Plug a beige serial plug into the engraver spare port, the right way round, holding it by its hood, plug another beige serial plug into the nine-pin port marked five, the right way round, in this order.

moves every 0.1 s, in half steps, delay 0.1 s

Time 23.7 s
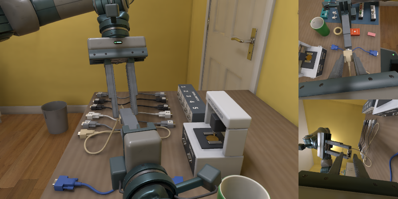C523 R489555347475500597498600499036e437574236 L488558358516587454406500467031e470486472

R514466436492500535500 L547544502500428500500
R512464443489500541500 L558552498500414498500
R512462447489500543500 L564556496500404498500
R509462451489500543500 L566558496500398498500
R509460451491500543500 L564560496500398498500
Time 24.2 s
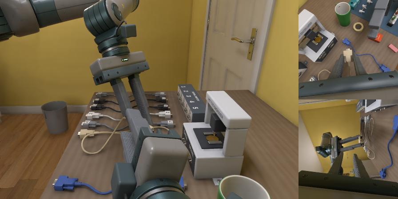C523 R492548335475500597470595492036e437566228 L500568358538588471441499419031e479491460

R509462451490500545500 L562560497500400498500
R510462453489500543500 L554558497501408496500
R510462455489500543500 L545554500501420496500
R509464459489500539500 L531550501501442496500
R506470464492500535500 L518546502500464498500
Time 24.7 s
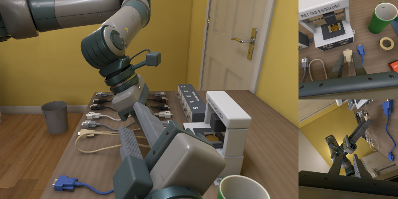C523 R495541325475500597443580485036e438558222 L511581358548588499498500400031e489500440

R504474472494500527500 L506532501
R503480478496500520500e505476489 L502516500
R503486486497500512500
hold
hold
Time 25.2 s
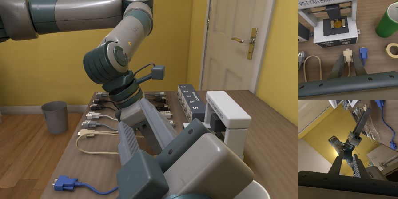C523 R496537321475500597432571483036e438554219 L512585358549587503506500400031e490503437

R498498502
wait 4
R497498503
hold
hold
L507502504500498500500
L518504504
L523506505
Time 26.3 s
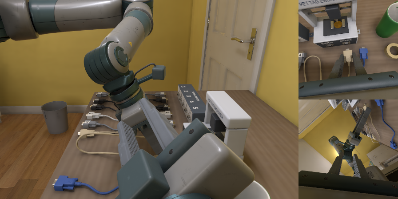C523 R496537321475500597432571483036e438554219 L514585358548588503506500400031e490503437

L523506505
L520504504
L516502503
L512500503
L508498502
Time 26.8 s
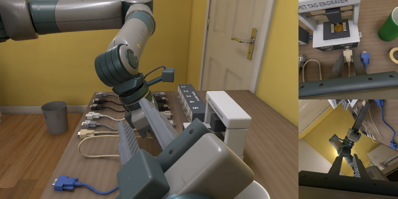C523 R496537321475500597432571483036e438554219 L518587358548588503507500400031e490504438

hold
L504498501
L504500501
L504502501
L504502501
L506504501
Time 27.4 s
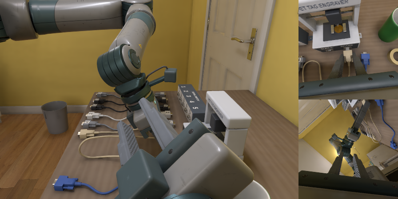C523 R496537321475500597432571483036e438554219 L518587358548588503507500400031e490504438

hold
L508504502
R500500502 L512502503
L516502503
L518500502
L522500503
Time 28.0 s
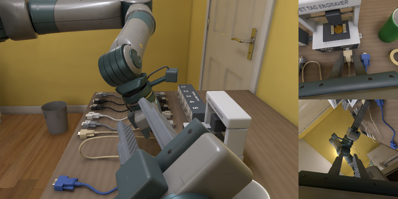C523 R496537321475500597432571483036e438554219 L519587358547588503506500400031e490504438

L524500503
L522500503
L522500503
hold
hold
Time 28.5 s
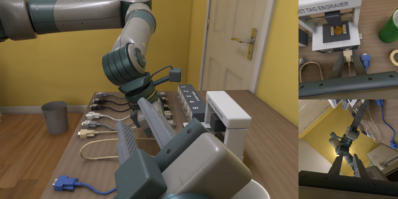C523 R495537321475500597432571483036e438554219 L520587358546589503506500400031e490504438

L514500503
L508500502
L502500502
L496500501
L494500501
L492500500
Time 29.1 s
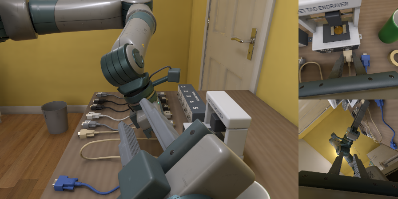C523 R496537321475500597432571483036e438554219 L520587358548588503506500400031e490504438

hold
hold
hold
L498498502500500500500
hold
hold
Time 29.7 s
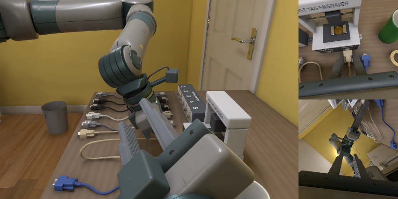C523 R496537321475500597432571483036e437554219 L520587358549587503507500400031e490504438

hold
hold
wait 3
L498498502500500500510
hold
hold
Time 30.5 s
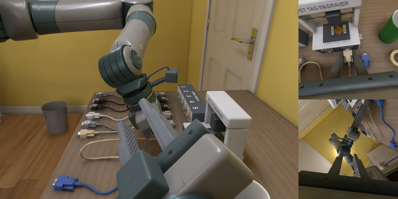C523 R496537321475500597432571483036e437554219 L520587358549587503507500400041e490504438

hold
L498492502
L488470499500500502500
L477446503500494502500
L455428511500478502500
L438428523500458500500
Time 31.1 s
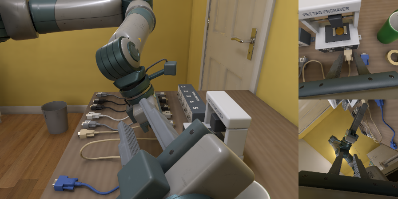C523 R496537321475500597432571483036e438554219 L517580359548588505510500401041e489500438

L426448537502428500500
L421472550502402500500e510468435
L420492558502386500500e508454428
L417498562502380500500e501438431
L415500561504378501500e497438448
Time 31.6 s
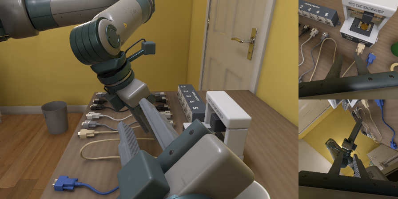C523 R496537321475499597432571483036e438554219 L501574368535588532568500427041e491491427

L413500559504376501500e497460469
L412502556502376500500e498488500
L410502554502376500500e498508526
L411502552502376502500e496516548
L410502548502378502500e491518568
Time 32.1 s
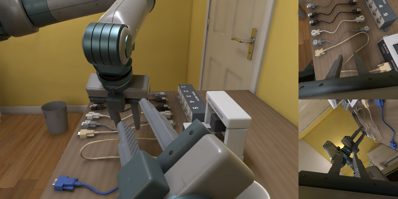C523 R496537321475499597432571483036e438554219 L483575379497588548600500506041e490487427

L411502542502378502500e485516585
L413502540502378502500e477518604
L416502539502378502500e468524620
L418502537502378500500e456528636
L419504533502378500500e442524645
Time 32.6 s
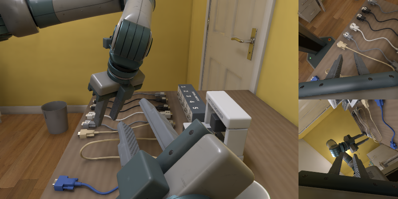C523 R496537321475500597432571483036e437554219 L466575387461587529559500580041e484491449

L424504530500382500500
L432508528500390502500
L444514522500406502500
L460528516500434502500
L476538509500460502500
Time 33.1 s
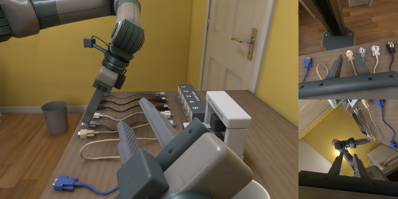C523 R496537321475500597432571483036e438554219 L453578393452587495490500599041e469495476

L487532503
hold
hold
hold
L500502500
L503514503500502498500
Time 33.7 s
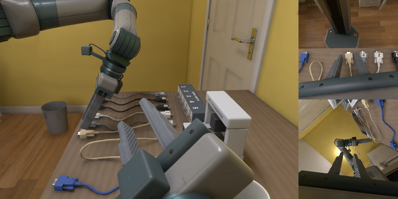C523 R496537321475500597432571483036e438554219 L451582393451587491482500598041e468498479

L505528503
L505538503500502498500e510514490
L503542503500502498500
L502536500
L500528500
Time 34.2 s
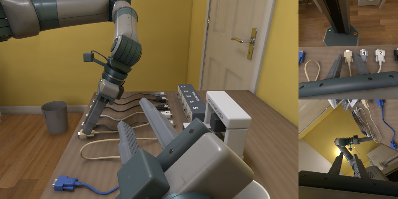C523 R496537321475500597432571483036e438554219 L453589394452587492483500599041e469501478

L498516500
hold
hold
hold
L498500500500500500460
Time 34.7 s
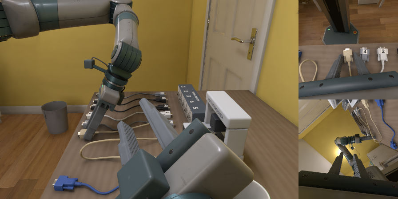C523 R496537321475500597432571483036e438554219 L453592394452588492483500599041e469502477

hold
hold
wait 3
L498472502
L498446502
L498428500
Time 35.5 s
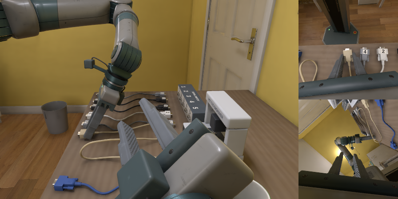C523 R496537321475500597432571483036e438554219 L453590394452588492483500599031e469501478

L498430500
L498450500
hold
hold
hold
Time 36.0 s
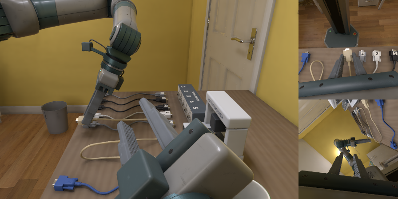C523 R496537321475500597432571483036e438554219 L453579394452588492483500599031e467496479

hold
L509498504500518500500
L522500511500536500500e529494461
L537500518502560500500e543490442
L548500525502576500500e547488435
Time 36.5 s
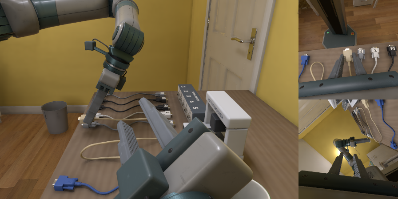C523 R496537321475500597432571483036e438553219 L456579395451587500500500600031e471495475

L559500529500592498500
L569498531500602498500
L575500533500608498500
L581500534502610498500e538492429
L583500533502612498500e530488439
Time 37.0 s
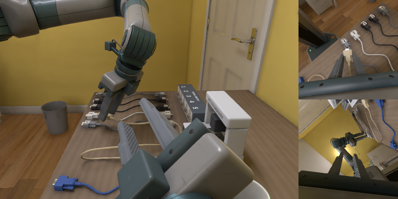C523 R496537321475500597432571483036e438554219 L470580402463588531566500576031e480494460

L585498531502612498500e523490452
L584498527502612500500e515492469
L587498525500612500500e505492487
L587500523500612498500e496486499
L587500521500612498500
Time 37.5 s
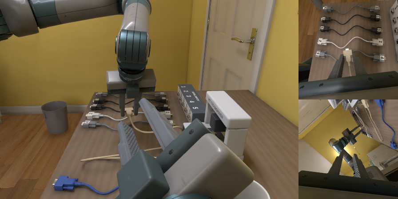C523 R496537321475500597432571483036e437554219 L488580408497588548600500505031e482492455

L586500519500612498500
L584498516500612500500
L583498512500610500500
L582498510500610498500e454496578
L580500509500610498500e444496586
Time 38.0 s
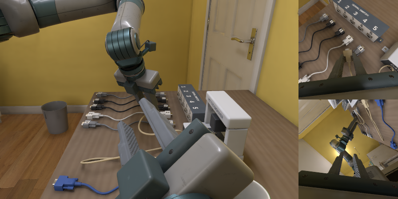C523 R496537321475500597432571483036e438554219 L506581411532588536574501432031e476490465

L576500507500608498500
L566504506500600500500
L556506506498586498500
L540516503498564498500
L524526501498542500500
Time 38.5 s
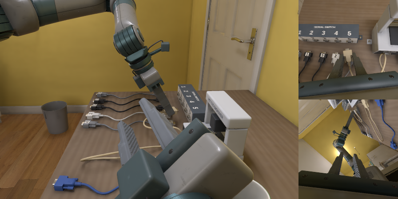C523 R496537321475500597432571483036e437553219 L520582412548587508515501401031e463492482

L512524501500522500500
hold
hold
hold
hold
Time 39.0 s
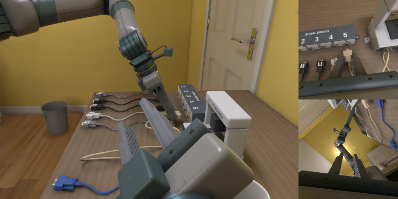C523 R496537321475500597432571483036e437553219 L522585412548587503506501400031e462494484

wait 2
L506500499
L515504499
L521506498498500500500
L521506498
L517504498
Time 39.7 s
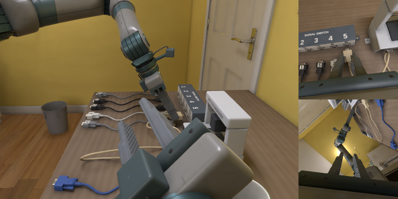C523 R496537321475500597432571483036e437553219 L524586412548588503506500400031e463494483

L513500499
L510498500
L506498499
L504498501
L504498499
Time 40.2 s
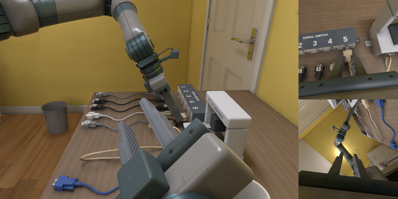C523 R496537321475500597432571483036e437553219 L527587412548588503506500400031e464495483

hold
R498498500 L504500499
L504502499
hold
L506502499
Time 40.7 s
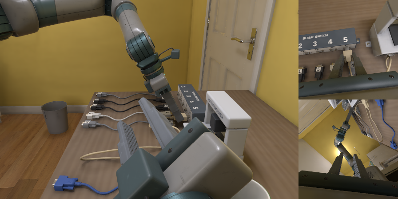C523 R496537321475500597432571483036e438553219 L527587412548588503506500400031e464495482

L508502500
L510500500
L514500501
L518498500
L520498500
L522498501
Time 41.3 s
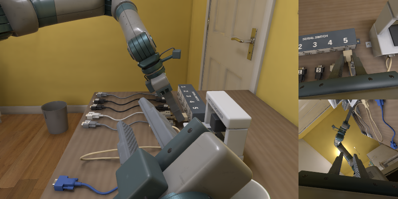C523 R496537321475500597432571483036e438553219 L528587412547588503506500400031e464494482

L522498501
hold
hold
hold
L515500499
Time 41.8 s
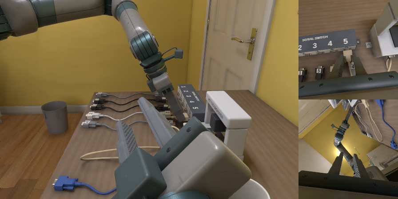C523 R495537321475500597432571483036e438553219 L528587412546589503506500400031e464494482

L508500500e503500495
L502500498
L496500499
L494500499
L492498498
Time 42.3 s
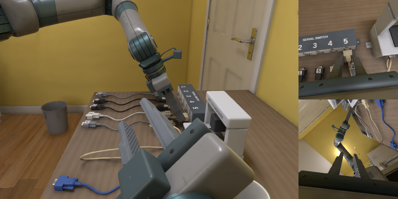C523 R496537321475500597432571483036e438554219 L528587412548588503506500400031e464494482

hold
R496498499
L493498496
hold
hold
L496496499500500500500
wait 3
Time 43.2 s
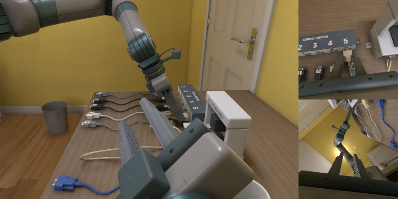C523 R496537321475500597432571483036e438554219 L528587412549587503506500400031e464494482

L496496499500500500510
hold
hold
L498500502
R498498502 L496492501
L490470500
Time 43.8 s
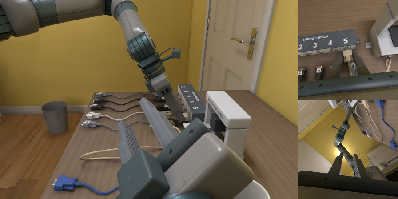C523 R496537321475500597432571483036e438554219 L528587412549587503506500400041e464494482

L476442497
R496498499 L458418497
L438410495
L421416495
L417430496
